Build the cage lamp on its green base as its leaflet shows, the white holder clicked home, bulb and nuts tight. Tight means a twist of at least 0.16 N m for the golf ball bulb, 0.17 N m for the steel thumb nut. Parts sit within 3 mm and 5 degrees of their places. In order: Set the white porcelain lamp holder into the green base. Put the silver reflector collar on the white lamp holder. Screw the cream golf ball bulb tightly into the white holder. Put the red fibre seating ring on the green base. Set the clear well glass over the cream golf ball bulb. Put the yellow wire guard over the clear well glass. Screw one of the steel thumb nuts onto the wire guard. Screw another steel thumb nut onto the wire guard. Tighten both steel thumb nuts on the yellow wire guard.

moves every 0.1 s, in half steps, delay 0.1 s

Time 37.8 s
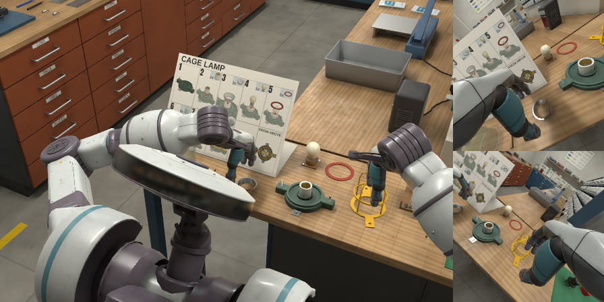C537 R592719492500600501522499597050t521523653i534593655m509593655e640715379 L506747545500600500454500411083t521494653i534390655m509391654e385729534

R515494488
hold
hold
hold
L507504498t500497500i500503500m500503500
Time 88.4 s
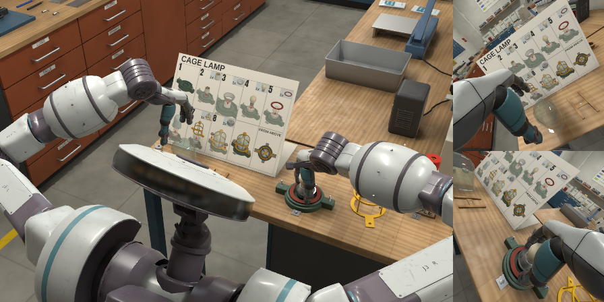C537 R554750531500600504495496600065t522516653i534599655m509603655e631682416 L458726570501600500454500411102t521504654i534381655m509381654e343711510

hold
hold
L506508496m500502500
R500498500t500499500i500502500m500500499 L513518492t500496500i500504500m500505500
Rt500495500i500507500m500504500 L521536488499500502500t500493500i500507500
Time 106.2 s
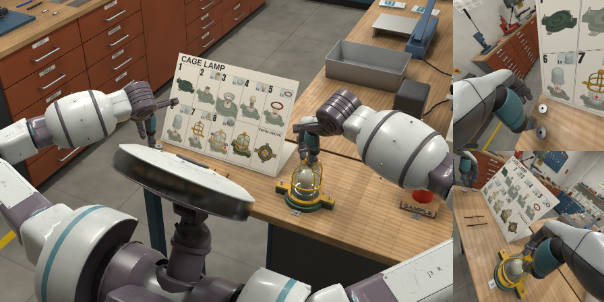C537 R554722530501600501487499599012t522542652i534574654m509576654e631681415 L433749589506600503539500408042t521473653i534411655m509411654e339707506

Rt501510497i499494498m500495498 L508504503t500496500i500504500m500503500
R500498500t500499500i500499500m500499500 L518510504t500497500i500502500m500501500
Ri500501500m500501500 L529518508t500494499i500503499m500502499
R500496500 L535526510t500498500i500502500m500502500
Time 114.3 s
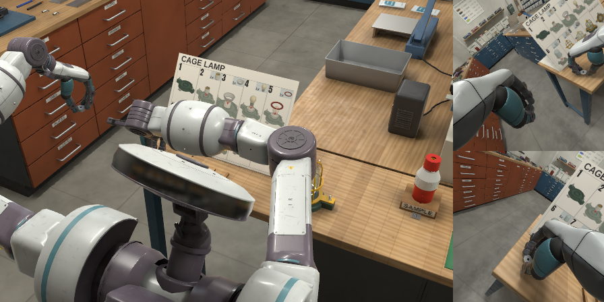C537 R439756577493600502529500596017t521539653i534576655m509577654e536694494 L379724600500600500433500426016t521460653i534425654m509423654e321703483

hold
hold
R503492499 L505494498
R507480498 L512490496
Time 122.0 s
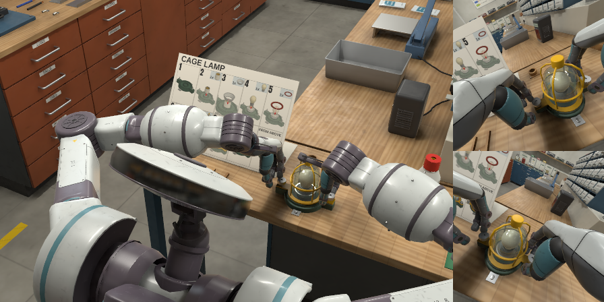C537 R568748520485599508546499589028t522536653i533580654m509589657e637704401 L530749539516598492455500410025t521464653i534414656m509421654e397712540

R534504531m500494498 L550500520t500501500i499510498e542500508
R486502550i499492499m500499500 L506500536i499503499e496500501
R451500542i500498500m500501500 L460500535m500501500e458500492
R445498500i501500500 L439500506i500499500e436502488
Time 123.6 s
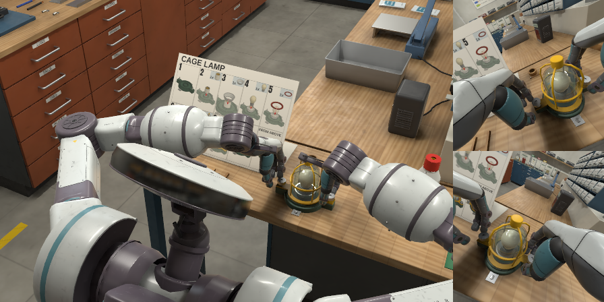C537 R568748520485599508546500589028t522536653i533580655m509589657e637705401 L530749539516598493455500411026t521463653i534414656m509420654e397713540

R534504531i499492499 L550504522i500510498e542494508
R486502550t499500500i499492499m500499500 L508500537t500501500e500496500
R451500542i500498500m500501501 L462500535i500500499e458500492
R445500500 L439500506i500499501e436502488
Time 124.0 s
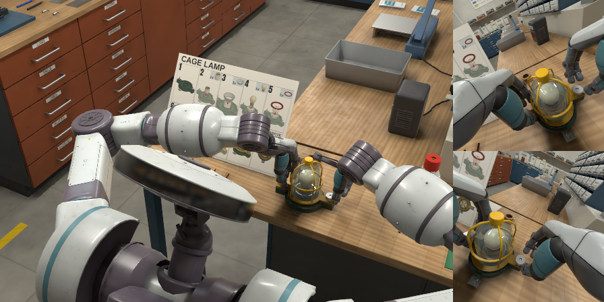C537 R575748522484598508546501589024t520535653i534580655m509579654e638705400 L540749540514599492454499411026t523467653i534421654m509420654e406712541

R466498465t507507499i500502500 L446502479t496493499e453502490
R514500450 L497502461e502500501
R550500456t501501500i500501500 L546500461t500499500e554498510
R553502493m500489497 L566500487i500506498e566500513
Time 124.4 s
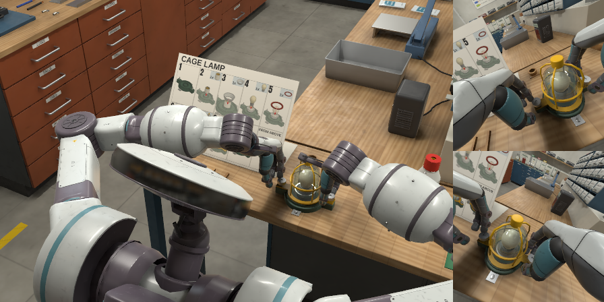C537 R568748520485599508546500589028t522536653i534580655m509589657e637705401 L530749539516598493455500411026t521464653i534414656m509420654e397712540

R534504531i498492498 L550504520i499510497e542502508
R488504551i499492498m500499499 L506502538e494500500
R451502542i500498500m500501500 L462502535i500500501
R445498500 L440498506i500499501
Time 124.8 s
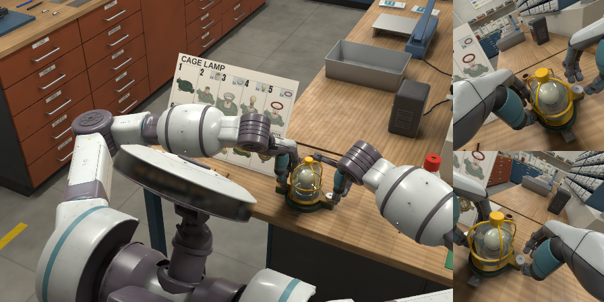C537 R575748522484598508546501589024t520535653i534580654m509579654e638705400 L540749540514599492454499411026t523467654i533421654m509420654e406712541

R466498465i500501500e501496490 L448500479t495493499
R514500450i500501500e510492448 L495500460t498497499
R550502456 L544500460t500499500
R553504493m499490497 L564502487
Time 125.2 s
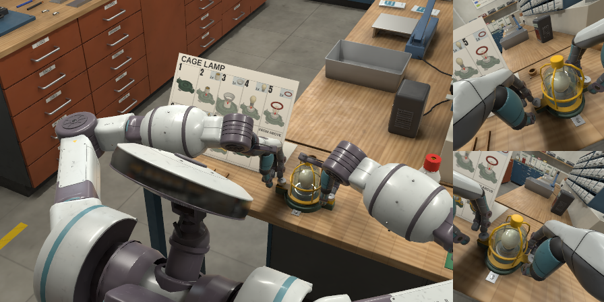C537 R568748520485599508546500589029t521535653i534580654m510589657e637704401 L530749539516598493455500411026t521464653i533415656m509420654e397712540

R534506531i498493499m500494498 L550506520i500509498
R488506551i498493499m500499500 L508504539e497498501
R453500543i499498500e489496562 L464502536i500501500e456496493
R445498500m500502501 L440500506i500499500e440498489
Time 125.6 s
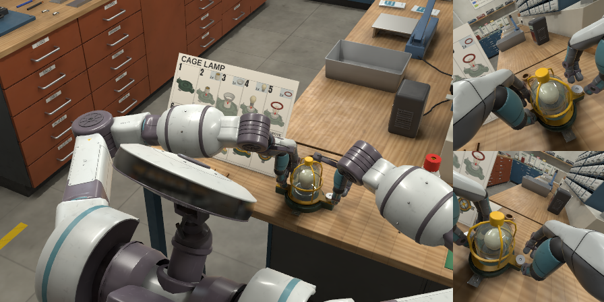C537 R575748522484598508546500589024t520535653i533580655m509579654e638705400 L539749540514599492454499411026t523467654i534421654m509420654e406712541

R465496466i501501500m500501500 L448498479t496493498e453500490
R512502449t503505499 L495500460i500499500e502500501
R550502456t501501500 L546498461t500499500e549500511
R555504494m499490497 L563502489t500501500i500506499e566500513
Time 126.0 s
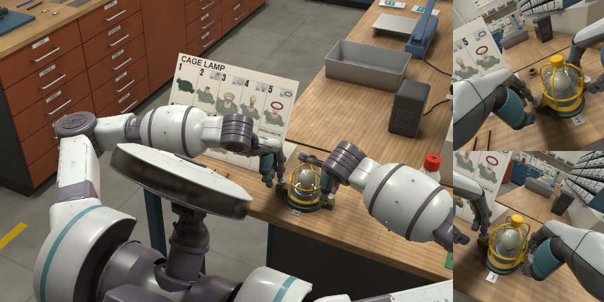C537 R568748520485599508546499589028t522536653i534580655m510589657e637704401 L530749539516598493455500411026t521464653i534415655m509420654e397712540

R535506532t499499500m500494498 L550506522i500509498e544502507
R488504551i498493499m500499500 L508502539i500503499e498500499
R451500542i499498500 L463500533e454500492
R445498500t502501500i499500500m500501501 L439500506t498496500i500499501e438502489
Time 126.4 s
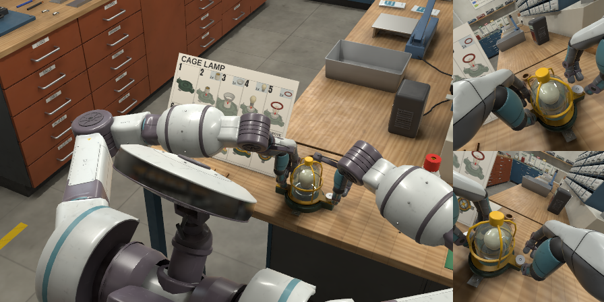C537 R575748523484598508546501589024t520535653i534580655m509579654e638705400 L540749540514599492454499411027t523468654i534421654m509420654e406712541

R466498465t507507500i500501500 L446500479t496493499e453502490
R514500450 L497500461e502500501
R546502455t501501500 L544500460t500499500e547498510
R531504490m499490497 L546502483i500506499
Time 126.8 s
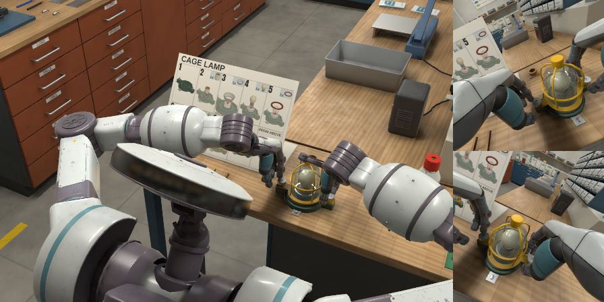C537 R568748520485599508546499589028t522536653i533580655m510589657e637704401 L530749539516598493455500411026t521464653i534415656m509420654e397712540

R499508521 L520506509i499509498
R480510531i498493499m500499500 L503506516i499505498
Ri499495499m500501500 Li500501500
Rt499500500i500498499 L501500503i500499500
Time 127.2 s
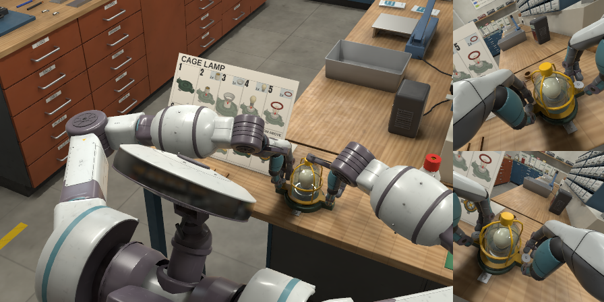C537 R571748521484598508546500589024t522536653i534581655m509579654e638705401 L536749538515599492455500411023t521464653i533421654m509420654e403712541

Ri500501500
Li500499500
hold
R499500502
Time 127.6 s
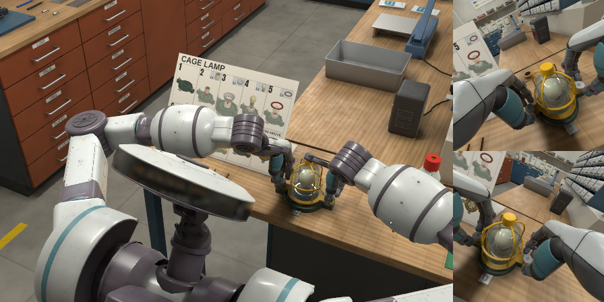C537 R571748521484598508546500589024t521536653i533580655m509580654e637705401 L536749539515599492454500411023t521464653i534420654m509420654e403712541

R499500502 L499502502
R499500502
hold
hold
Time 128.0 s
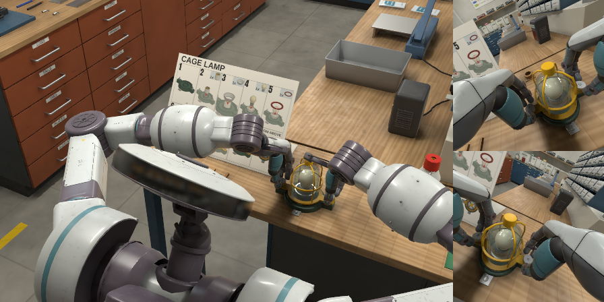C537 R570748522485598508546500589024t521536653i533580655m509580654e637705402 L536750539515599492454500411023t521464653i534420654m509420654e402713541

hold
R486500493 L473500499
R478498484 L455500495
R503498473 L484500484
R535498472 L531500473i499506499e543496509
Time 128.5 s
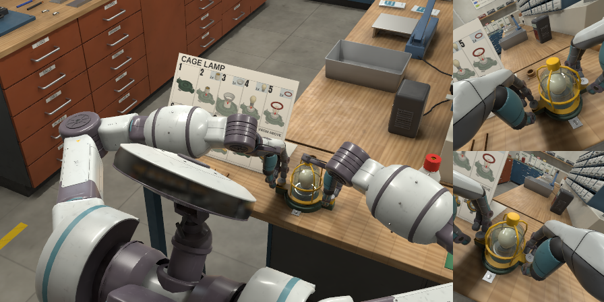C537 R569748520485598508546500589028t521536653i533581655m509586656e637705402 L531749539515599492455500411027t521464653i535413656m509420654e398713540

R547502498i500497499m500492498 L556502492i499509499e557496512
R535504532i499492498 L550502522i499511498e540496508
R489502549i499493499m500499500 L508502537i499504499m500501500
R451500542i500499500m500501500e486494563 L462502535i500499500
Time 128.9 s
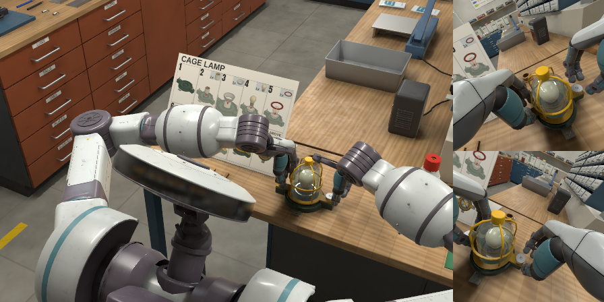C537 R576748522484598508546500589023t521536653i534580654m509579654e638705398 L540749539514599492454500411025t522466654i533422654m509420654e405712541

R444498502t503501500e494492528 L438502508
R465500466t508507499i500501500 L445500481t495493498
R514502450t504505499i500501500 L495502460
R551502457t501501500 L545498463t500499500
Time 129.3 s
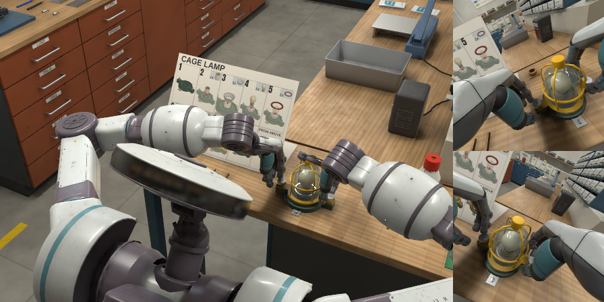C537 R567748521485599508546500589028t521535653i534580654m509587656e637704404 L529749540516598492455500411025t521464653i534417655m509420655e397713539

R555504494m499490498 L565502489t500501500i500505499e561496513
R534504531 L550504522i500509498
R486504550i499494499m500499500 L505502540
R451500542i500499500 L460502535i500501500
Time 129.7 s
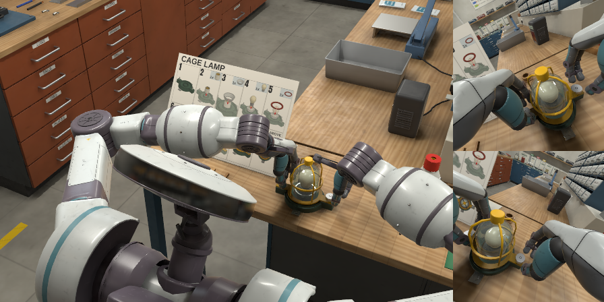C537 R576748522484598508546500589024t522535653i534581655m509579654e638705398 L540749539514599492454500411026t521466653i534421654m509419655e406712541

R446498502e494492530 L438500508t498495500i500499501
R467500467t507508499m500501500 L448500479t496492499
R514500450 L497502461i500499500e502496501
R550502456t500501500 L546500461t500499500e549494511
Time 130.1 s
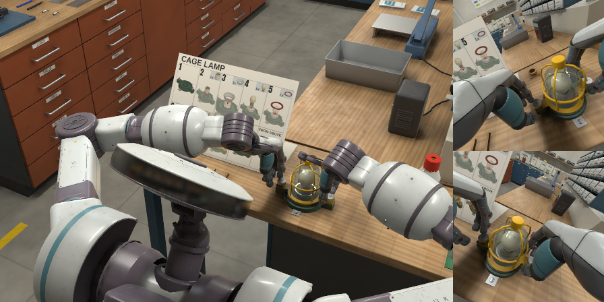C537 R567748521485599508546500589027t522536653i534580655m509586656e637704404 L529749540516598492455500411025t521464653i534417656m509419655e397713539

R555502494m500491497 L563502489i500505499e561496513
R535506534i498495499m500495499 L550504522t500501500i499509498e542500508
R486504550i498495499m500499500 L505502540
R451500542i499499500 L462500535i500501500
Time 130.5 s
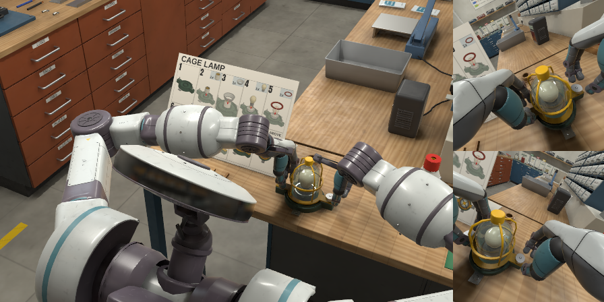C537 R576749522484598508546500589024t521536653i534581655m509579654e638705398 L540750539514599492454500411026t521466654i533420654m509419655e406712541

R444498502 L439500506t498495499i500499501
R465500466t508507499 L448500479t496491499
R514500450t504505499i501500500 L497502461t499496499e502498501
R551500457t501501500 L545500463t500499500e549494511
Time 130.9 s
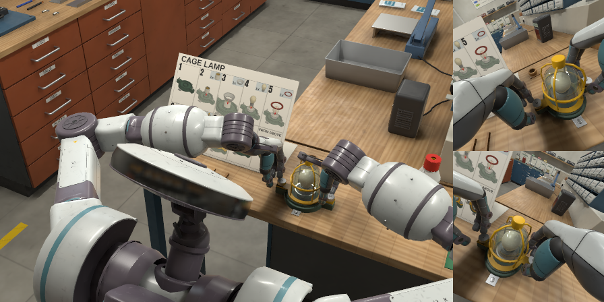C537 R567748521485599508546500589028t522535653i533580655m509587656e637705404 L529750540516598492455500411025t521464653i533417656m509419655e397713539

R555502494t499500500m499490497 L563500489t500501500i500505499
R534506531i498497499e497498516 L550502520i500510498
R488508551i498497499m500499500e490494552 L507502541
R453502543i499499500m500501501 L461502537i500500499
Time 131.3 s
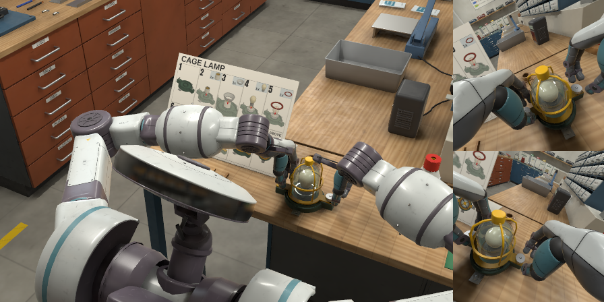C537 R576749522484598508546500589023t521536653i534580655m509579654e638705398 L540750539514599492454500411025t521466654i533421655m509419655e406713541

R446498502 L438500508i500499500
R463500466t510506500 L448500479t495491498
R511500451t506505500i501500500 L497502461t499496499e502496501
R549500458t501501500m500497499 L546500461t500499500e549494511
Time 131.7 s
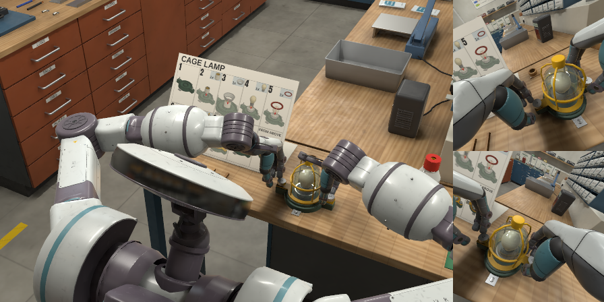C537 R567748521485599508546500589028t522535653i533580655m509587657e637705404 L529750540516598492455500411025t521464653i534418655m509419655e397713539

R555502494m500490497 L563502489e561496513
R535506532m500494498 L550504520i500508498
R490510552i499499500m500499499 L507502541
R452502545i499500500m500501500 L463502538i500501500
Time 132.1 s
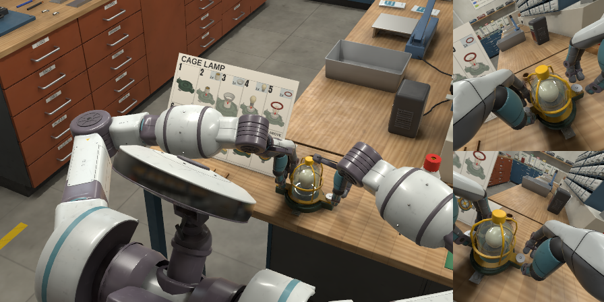C537 R576749522484598508546500589023t522536653i534580655m509579654e638705398 L540749539514599492454500411025t521466654i533421654m509419655e405712541

R444498502e493494532 L438502508i500499501
R461500465t511506500e501494492 L446502479t495492498
R511500451e509494450 L494502462
R551500457t501501500 L545500463t500499500
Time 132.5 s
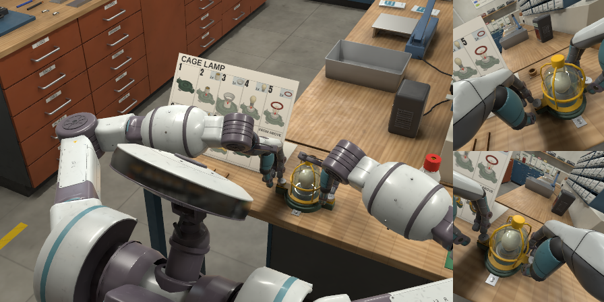C537 R567748521485599508546500589028t522535653i533580655m510587656e637705404 L529750540516598492455500411025t521464653i534418655m509419655e397713539

R555502494t499500500m499490497 L565500489i500504499
R535506532m499494498 L553506519t500501500i500508498e545498510
R488508553m500499500 L507504541
R453502543 L461502537i500501500
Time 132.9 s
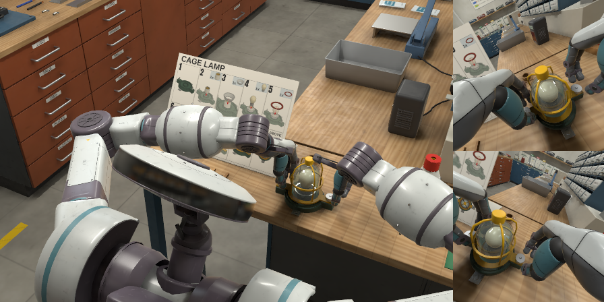C537 R576749522484598508546500589024t521536653i533580655m509579654e638705398 L540750539514599492454500411025t521466653i533420654m509419655e406713541

R444496502e494492530 L438498508i500499500
R463496466t510508500m500501500 L446500479t494491499
R512498449 L495500460t498496500
R551502457t501502500 L545500463t500499500e549496511
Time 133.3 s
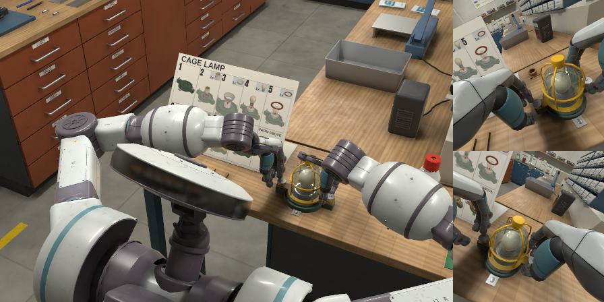C537 R567748521485599508546500589028t522535653i533580655m510587656e637704404 L529750540516598492455500411025t521464653i534418655m509419655e397713539

R557504495t499500500m499490498 L565502489e561494513
R535506532m499494499 L551508522i501505500
R490510554m500499500 L509508541i500502500
R452502545 L463504538i500501500
